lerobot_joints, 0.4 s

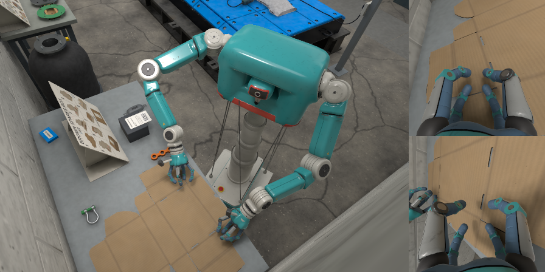R joints 66 49 -95 96 34 -19 -108, 526 -124 884, 48 53 -70, -71 -23 -67, 53, tips 0 -34 123, 34 0 123, 0 32 123, -34 0 123. L joints 35 19 -30 74 24 -45 127, 635 145 880, 71 -31 -63, -10 -94 34, 32, tips 0 23 123, 23 0 123, 0 -23 123, -23 0 124. Torso joints 528. Base. Camera 965 198 1953, -53 -28 -80, -52 85 5
{"right_j1.pos": 66.0, "right_j2.pos": 48.9, "right_j3.pos": -94.6, "right_j4.pos": 95.6, "right_j5.pos": 34.5, "right_j6.pos": -19.2, "right_j7.pos": -108.1, "right_grip.pos": 42, "right_thumb_x.pos": 0.0, "right_thumb_y.pos": -34.4, "right_thumb_z.pos": 123.3, "right_index_x.pos": 34.4, "right_index_y.pos": 0.0, "right_index_z.pos": 122.9, "right_middle_x.pos": 0.0, "right_middle_y.pos": 32.4, "right_middle_z.pos": 122.7, "right_ring_x.pos": -34.2, "right_ring_y.pos": 0.0, "right_ring_z.pos": 123.2, "left_j1.pos": 34.6, "left_j2.pos": 18.8, "left_j3.pos": -29.7, "left_j4.pos": 74.5, "left_j5.pos": 24.1, "left_j6.pos": -45.1, "left_j7.pos": 127.4, "left_grip.pos": 26, "left_thumb_x.pos": 0.0, "left_thumb_y.pos": 23.2, "left_thumb_z.pos": 123.2, "left_index_x.pos": 22.9, "left_index_y.pos": 0.0, "left_index_z.pos": 123.1, "left_middle_x.pos": 0.0, "left_middle_y.pos": -22.7, "left_middle_z.pos": 122.9, "left_ring_x.pos": -23.2, "left_ring_y.pos": 0.0, "left_ring_z.pos": 123.7, "t1.pos": 527.5, "forward.pos": 0.0, "left.pos": 0.0, "turn_left.pos": 0.0}

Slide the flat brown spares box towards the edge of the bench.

{"right_j1.pos": 60.6, "right_j2.pos": 49.4, "right_j3.pos": -90.1, "right_j4.pos": 102.0, "right_j5.pos": 27.7, "right_j6.pos": -25.5, "right_j7.pos": -105.3, "right_grip.pos": 67, "right_thumb_x.pos": 0.0, "right_thumb_y.pos": -34.3, "right_thumb_z.pos": 122.5, "right_index_x.pos": 34.7, "right_index_y.pos": 0.0, "right_index_z.pos": 122.9, "right_middle_x.pos": 0.0, "right_middle_y.pos": 62.8, "right_middle_z.pos": 122.4, "right_ring_x.pos": -34.8, "right_ring_y.pos": 0.0, "right_ring_z.pos": 122.9, "left_j1.pos": 28.7, "left_j2.pos": 21.5, "left_j3.pos": -29.6, "left_j4.pos": 82.9, "left_j5.pos": 22.2, "left_j6.pos": -47.6, "left_j7.pos": 128.8, "left_grip.pos": 26, "left_thumb_x.pos": 0.0, "left_thumb_y.pos": 22.8, "left_thumb_z.pos": 122.6, "left_index_x.pos": 23.1, "left_index_y.pos": 0.0, "left_index_z.pos": 123.2, "left_middle_x.pos": 0.0, "left_middle_y.pos": -23.0, "left_middle_z.pos": 123.0, "left_ring_x.pos": -46.2, "left_ring_y.pos": 0.0, "left_ring_z.pos": 125.5, "t1.pos": 526.5, "forward.pos": 0.0, "left.pos": 0.0, "turn_left.pos": 0.0}
